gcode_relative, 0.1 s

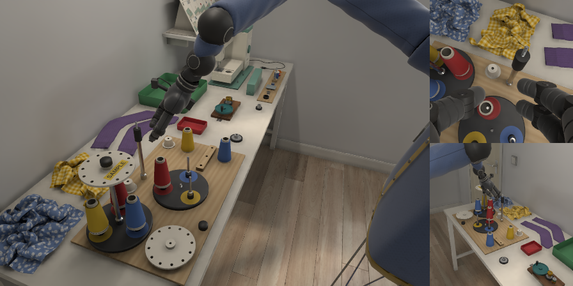R 801 153 994, 44 27 -86, 54 -84 1, 39, tips 0 -32 176, 15 29 178, -15 30 178. Base. Camera 223 684 1503, 45 -67 -58, -81 -58 4

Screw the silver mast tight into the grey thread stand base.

G91 G1 X13.5 Y1.1 Z8.6 A-3.1 B4.9 C1.9 S37.1
M100 (thumb) 0.0 -2.3 1.1
M100 (middle) 0.0 1.1 0.1
